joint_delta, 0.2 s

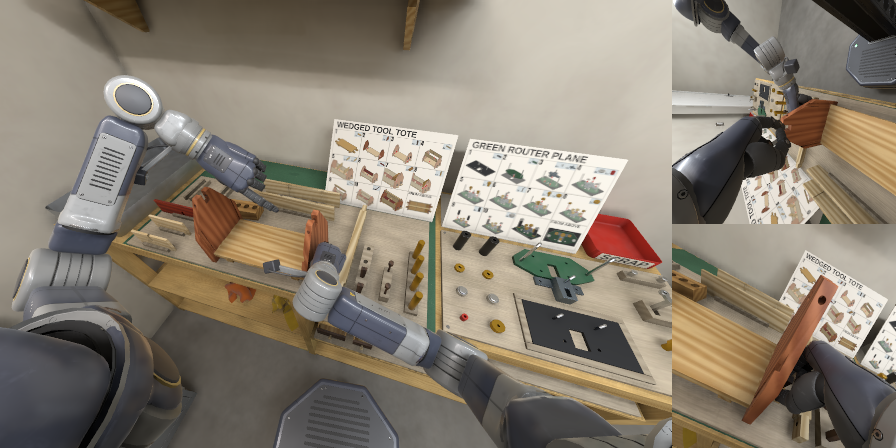R joints -11 31 -61 99 -18 -94 80, 423 107 77, 21 19 -96, 97 -15 18, 0, tips 15 35 124, 16 56 127, 7 44 66, -10 42 59, -22 40 53. L joints 60 75 -51 89 107 -100 -99, 478 248 288, 54 -18 -82, 49 86 12, 0, tips 33 -78 94, 29 -110 122, 5 -40 64, -9 -37 59, -22 -37 55. Torso joints 626. Base. Head 9 49. Camera 111 14 624, 65 10 -75, 15 -99 0

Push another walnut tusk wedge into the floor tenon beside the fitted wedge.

R496515529492555493481500t501508497i501492498m500500500r500500500l500500500 Lt500500500i500500499m500500500r500500500l500500500 B500500500
